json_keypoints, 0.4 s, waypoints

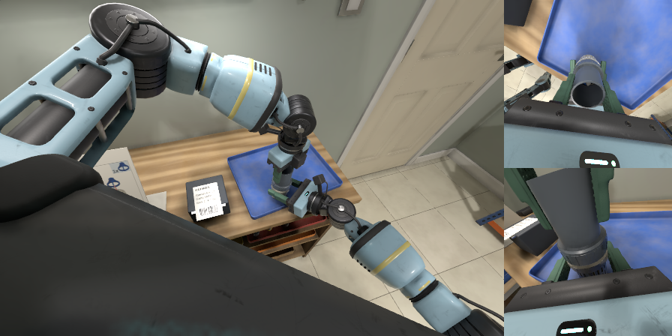R 496 87 47, 27 93 -25, 96 -28 0, 60. L 494 76 122, 0 1 -100, 89 -45 -1, 48. Base. Head 23 52. Camera 140 29 584, 57 24 -78, 39 -92 0
{"right": {"points": [464.3, -25.2, 77.2, 457.5, 97.6, 47.7, 534.8, 75.5, 47.3]}, "left": {"points": [493.9, 73.8, 241.8, 523.9, 60.3, 121.5, 463.4, 90.8, 122.1]}, "base": [0.0, 0.0, 0.000], "head": [0.400, 0.900]}

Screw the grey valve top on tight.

{"right": {"points": [463.1, -26.1, 77.7, 461.2, 95.4, 48.4, 528.3, 76.4, 48.3]}, "left": {"points": [493.7, 74.5, 241.8, 506.1, 49.8, 121.5, 480.5, 102.1, 122.2]}, "base": [0.3, 0.2, 0.000], "head": [0.399, 0.898]}
